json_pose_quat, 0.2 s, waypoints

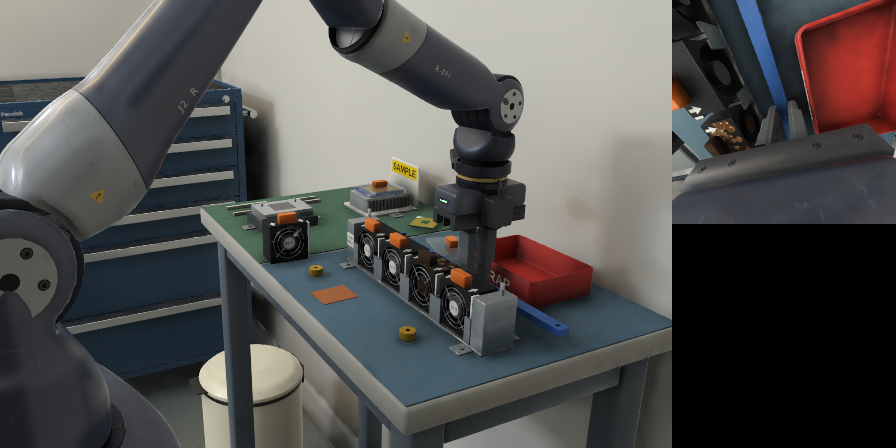R 616 -77 35, -1 0 -100, 95 -31 -1, 15. Base. Camera -90 -528 382, 67 67 -32, 71 -71 0
{"arm": {"position": [0.616, -0.077, 0.035], "rotation": [0.001, -0.810, -0.586, 0.004], "gripper": 0.015}, "base": [0.000, 0.000, 0.000]}

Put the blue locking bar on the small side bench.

{"arm": {"position": [0.615, -0.078, 0.019], "rotation": [0.000, -0.810, -0.586, 0.003], "gripper": 0.008}}
